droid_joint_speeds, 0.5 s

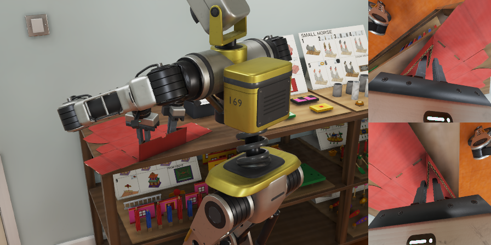R joints 67 31 -88 109 62 -79 11, 399 -58 54, 14 12 -98, -92 38 -8, 16. L joints 66 33 -87 111 61 -80 14, 395 69 59, 14 -11 -98, 89 44 8, 16. Torso joints 393. Base. Camera -781 866 718, 71 -59 -38, -66 -75 -4

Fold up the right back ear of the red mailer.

[-0.11, 0.06, 0.25, 0.00, -0.17, -0.26, 1.47, 0.85, -0.11, 0.07, 0.26, 0.00, -0.14, -0.26, 1.44, 0.85, 0.002, 0.000, 0.000, 0.000]
